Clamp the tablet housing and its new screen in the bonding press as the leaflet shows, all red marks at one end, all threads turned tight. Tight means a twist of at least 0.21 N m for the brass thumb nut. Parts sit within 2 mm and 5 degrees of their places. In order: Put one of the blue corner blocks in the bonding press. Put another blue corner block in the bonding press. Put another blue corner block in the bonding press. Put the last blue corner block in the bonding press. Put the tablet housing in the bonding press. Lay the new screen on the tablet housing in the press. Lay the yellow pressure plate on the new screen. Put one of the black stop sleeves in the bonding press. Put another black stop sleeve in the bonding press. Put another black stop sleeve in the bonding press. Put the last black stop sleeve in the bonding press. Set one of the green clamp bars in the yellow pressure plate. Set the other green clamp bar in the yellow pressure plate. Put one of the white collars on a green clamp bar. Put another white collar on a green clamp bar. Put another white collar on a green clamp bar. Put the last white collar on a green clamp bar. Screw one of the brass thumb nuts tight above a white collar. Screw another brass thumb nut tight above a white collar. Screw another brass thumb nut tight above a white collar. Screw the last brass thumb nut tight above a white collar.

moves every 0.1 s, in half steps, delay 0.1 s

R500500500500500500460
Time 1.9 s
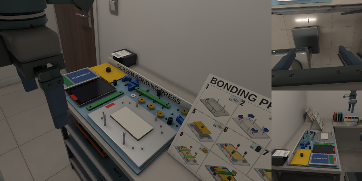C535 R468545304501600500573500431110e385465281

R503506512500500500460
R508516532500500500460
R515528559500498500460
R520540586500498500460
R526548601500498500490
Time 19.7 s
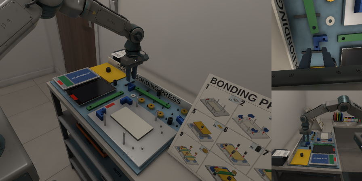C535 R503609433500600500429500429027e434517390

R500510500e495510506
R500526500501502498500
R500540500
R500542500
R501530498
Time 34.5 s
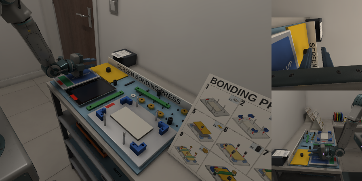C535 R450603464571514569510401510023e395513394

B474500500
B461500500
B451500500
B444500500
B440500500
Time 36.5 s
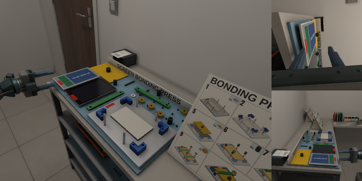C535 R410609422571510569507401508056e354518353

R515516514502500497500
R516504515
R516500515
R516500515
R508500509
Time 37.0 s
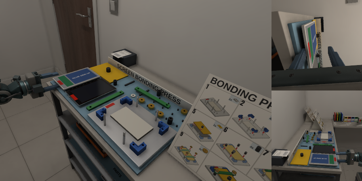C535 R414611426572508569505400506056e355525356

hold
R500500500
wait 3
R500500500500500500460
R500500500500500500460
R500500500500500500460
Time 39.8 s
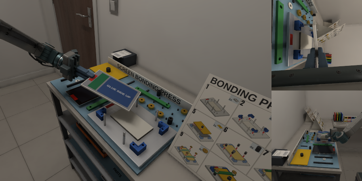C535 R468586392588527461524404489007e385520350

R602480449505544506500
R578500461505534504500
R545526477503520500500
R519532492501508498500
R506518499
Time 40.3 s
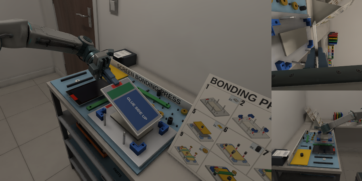C535 R490586380566536434525407474007e406538348

hold
R498496499497500498500
hold
R500498500
hold
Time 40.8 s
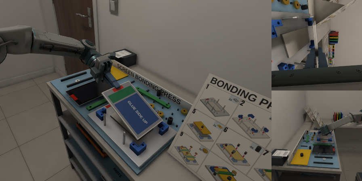C535 R491588380565535433524406474007e407541348

R501504498497500498500
R503516500495502496500
R503524500495502496500
R503524500495500496500
R501518498
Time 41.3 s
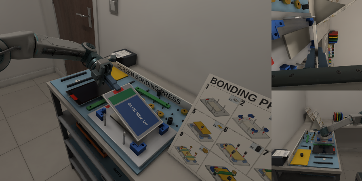C535 R492592380565533432523406476007e408546349

R498516499
R498514499
R500514500
R500516500
R500516500
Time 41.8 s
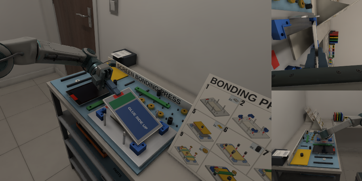C535 R492596380566532432522405477007e408550349

R500510500
hold
hold
hold
R498500499500500500540
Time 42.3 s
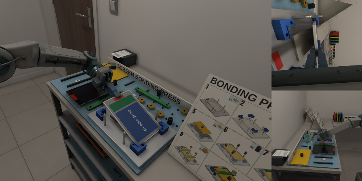C535 R492599380566532432522405477007e408552349

R498500499500500500540
R500500500500500500529
hold
hold
hold
R502504497503500502500
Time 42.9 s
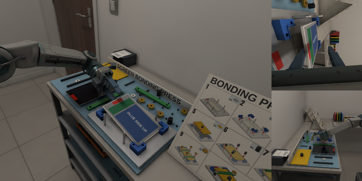C535 R492599380566533432522405476057e408552349

R505510494512500511500
R504518491518500519500e507456490
R503526492523500523500e513452483
R502534497526500525500e521456476
R502538497528500526500e525460474
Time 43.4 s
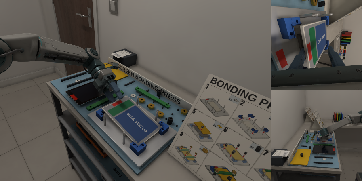C535 R492604379560551438536414463057e410545347

R499530502525500524500
R492518507518500519500
R487508513512500511500
R485500516
R482494517503496502500
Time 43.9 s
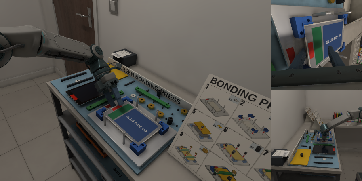C535 R491610380550570449548429449056e415538342

R479488514503492502500
R472486514506482502500
R459492514512466504500
R446498512516452505500
R435498513519438502500e451380462
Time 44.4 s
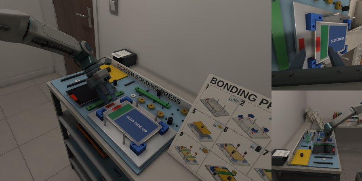C535 R483608385557574465560433455056e411525340

R427498517518432496500
R431498515514438491500
R440500512511448488500
R447500510509452484500e421466508
R450498507506458482500e427478513
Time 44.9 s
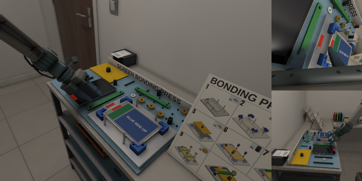C535 R466607389570571511572432484056e395500334

R451496508506462479500e451486508
R458496508507464478500e480492500
R452496511508462473500
R436492514509454459500
R424492517510450447500
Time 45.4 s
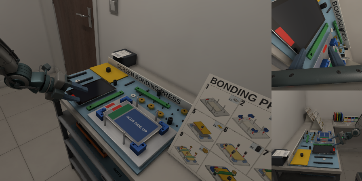C535 R452606391574552542556417504056e384496335

R424494517510456447500
R433500515509466452500
R454512508508478460500
R472520504505486471500
R486514502
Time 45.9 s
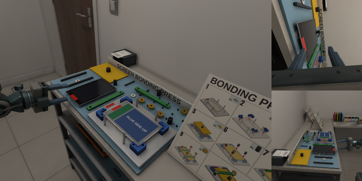C535 R435607394571517568514402510056e378508346

hold
hold
hold
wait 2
R502500501
hold
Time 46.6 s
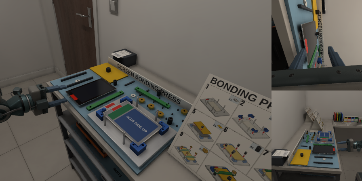C535 R434608395571514569510401510056e377513349

R502500501
hold
hold
R506508505504500495500
R510514510506500492500
R513516513505500494500
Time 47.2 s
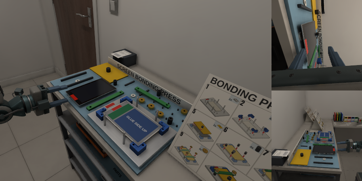C535 R435609396571512569508401508056e377515350

R515512514505498496500
R516506512
R516502515501500498500
R516500515
R513500515
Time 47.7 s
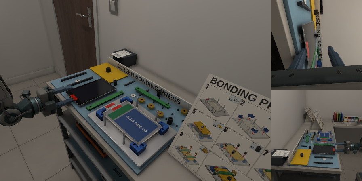C535 R439611399571507570505400505056e379521352

R508500509
hold
hold
R500500500500500500460
R500500500500500500460
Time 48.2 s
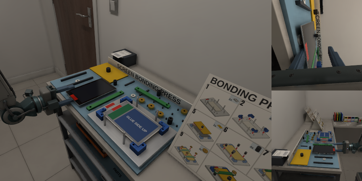C535 R440611401571507570505400505054e380521352

R500500500500500500461
hold
hold
hold
R500486500
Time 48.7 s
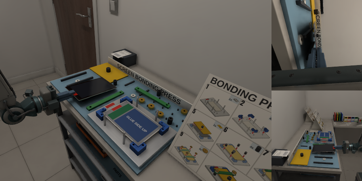C535 R440611401571508570505400506002e380521352

R500466500
R501444498500504500500e497448475
R506424495500510500500
R517430488499522502500
R527456481499538502500
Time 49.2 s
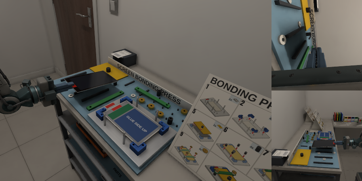C535 R442598400575509566506400506002e378510347

R535478477499550502500
R543488477500554503500
R545490477499556504500
R551490476499556504500
R555488477501556506500e528518506
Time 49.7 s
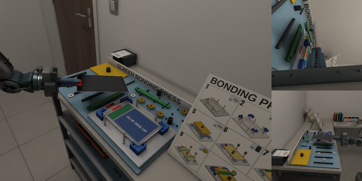C535 R452593394596513523513401503002e374506345

R561484479500556507500
R567482478500556510500
R571480476503556510500
R579476475504556511500
R586474473506556512500
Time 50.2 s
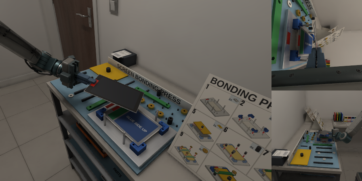C535 R470588387593522470521403493002e385513347

R583478473507552510500
R575482474507546508500
R564492479505538506500
R544516486505526504500
R523532493503514500500
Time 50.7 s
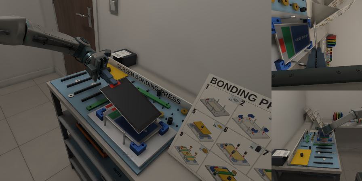C535 R490585380568534435525406476002e405533347

R507522498
R502506501498500499500
hold
hold
R501512498
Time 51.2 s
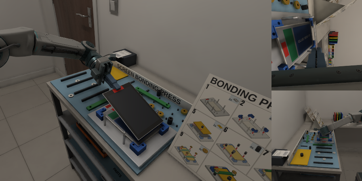C535 R492589380566534433524406475002e408542348

R502522497498502499500
R501526498
R501522498
R498516499
R500514500
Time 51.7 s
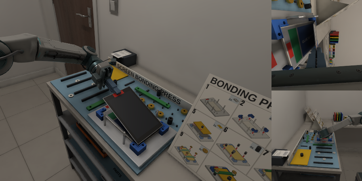C535 R492595379565534432523406475002e409547348

R500510500
hold
hold
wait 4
R498498499
hold
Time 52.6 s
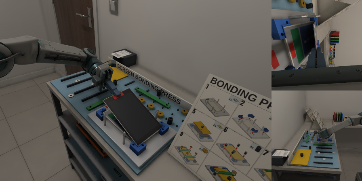C535 R492596379565534432523406476002e409548349

hold
hold
R500500500500500500540
R500500500500500500540
R500500500498500499540
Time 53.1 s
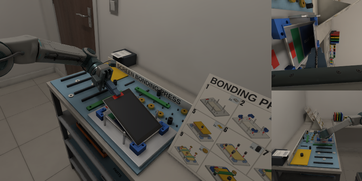C535 R492596379565534432523406475019e409547348

R500500500498500499521
hold
hold
R502502497505500504500
R504510495512500511500
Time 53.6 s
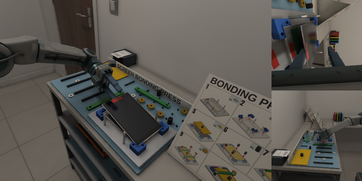C535 R492597379565534432523406476056e409548349

R506516492518500519500
R506524495525500524500
R504528498528500526500
R501530498528500526500
R499526502523500523500
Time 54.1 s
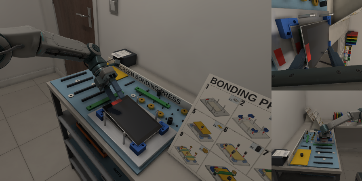C535 R493602378556559442540419457056e414539344

R495520504517500518500
R492514507510500510500
R490510510
R490510510
R490510510
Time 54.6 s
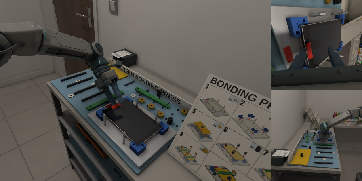C535 R491607380549570449549429449056e417535340

R486502515500500503500e488508509
R481496518499498504500e483502509
R462494524497486513500
R437498533497470530500
R431500535496466538500
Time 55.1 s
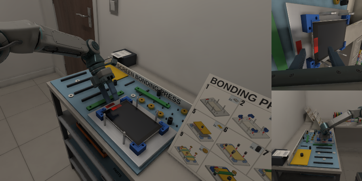C535 R484607385547574452558433454056e415535342

R445502526495472529500
R457502520497476523500
R461500518500478520500
R461500518500478520500e506486489
R458506518497478520500e531506479
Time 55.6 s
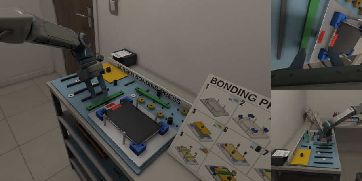C535 R470607392539584461582450473056e413527340

R464504518498480519500e550520468
R475500513502484514500e551524469
R475502513500486510500e546538472
R472506514500486510500e552562474
R482500511501488508500e550568470
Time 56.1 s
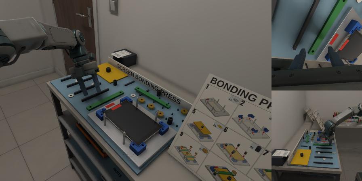C535 R461608396533588467592462489056e424532333

R495494504504494505500e535548481
hold
R497500500
Re502506501
hold
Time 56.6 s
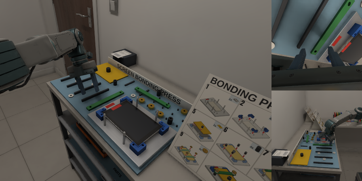C535 R460608397531590469593465492056e432542329

R500500500
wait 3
R502500501
R506498502503500500500
R510494503507500498500
R518490503511498496500e508478486
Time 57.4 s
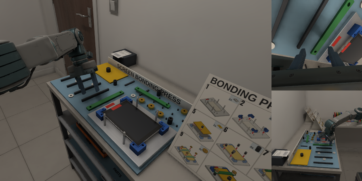C535 R460608398531590470593465492056e432543328

R526488505514498495500e507470480
R534484505518498493500e510464477
R538482504520498493500e512460471
R543478503523498493500e511454466
R548474499526498492500e510446460
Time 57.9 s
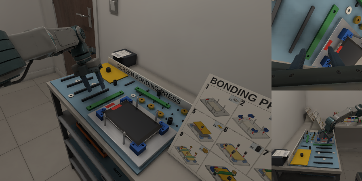C535 R468604399537592483591461488056e434535323

R553470493526498492500e510442454
R557468485528500493500e506440449
R563468477530502493500e502436444
R565464467532502491500e499432439
R566460457533502493500e491428436
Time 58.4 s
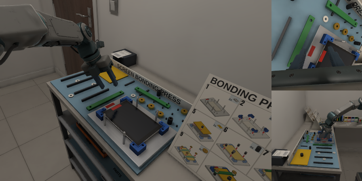C535 R483596396544590507588459478056e436519310

R545468484531498486500e481440463
R500484550528484476500e467462513
R447502606526468472500e455476549
R409512619525458477500e450482560
R380518608522452487500e446482557
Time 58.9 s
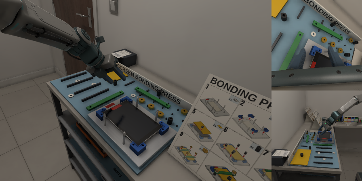C535 R488591402555575536584451475056e429506307

R355530591514448498500e443484555
R339544569506446509500e441484551
R332556538495446516500e442484546
R334564504484450521500e441484541
R349562477476456522500e440484535
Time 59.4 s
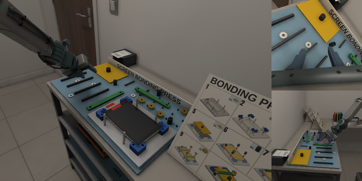C535 R449600424529570565588453511056e414501321

R392532483476464512500e443486529
R437498500482472501500e447486523
R464482508484478495500e453488519
R474480505483480492500e455488516
R483482499481484488500e457490513
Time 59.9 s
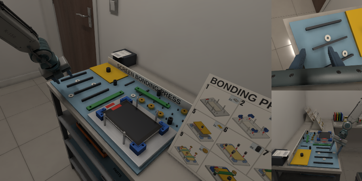C535 R423606422504584555582466547056e400497328

R491482496481490488500e462490511
R498480493483492487500e466490509
R502480494485494486500e470492507
R505482494487498487500e472494507
R508484493488500489500e476496505
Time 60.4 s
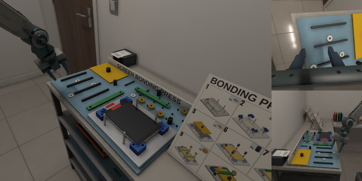C535 R420601421509591541572466560056e390495331

R506484495491498488500e480496503
R505488496493500490500e486496502
R504490498495500494500e490498503
R504496498
hold
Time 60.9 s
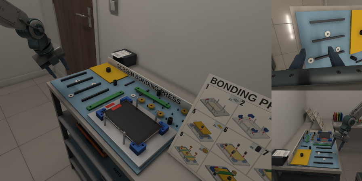C535 R422598419517593533569465564056e385494332

hold
hold
B502500500
B509500500
B521500500
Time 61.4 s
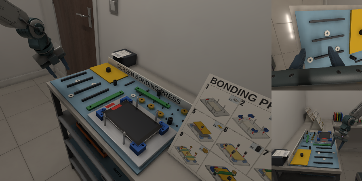C535 R422597420517593533568464564056e385494332

B533500500
R503502502 B544500499
B552500499
B559500499
B563500500
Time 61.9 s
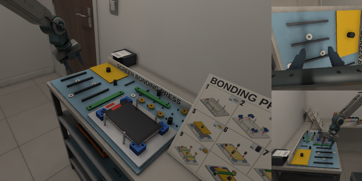C535 R438597436517593533568464564056e399493346

B564500500
B563500500
B559500500
B553500500
B546500499
